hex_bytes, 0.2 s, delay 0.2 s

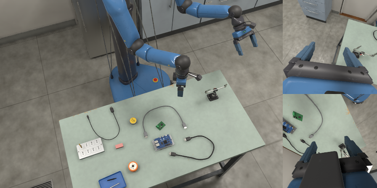R 187 1267 771, 7 100 0, 17 -1 98, 94. L 574 1206 980, 42 69 -59, -86 9 -51, 94. Base. Camera 1463, -2 87 50, 100 3 0

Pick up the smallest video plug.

800800800800800800000800800800800800800000820831806
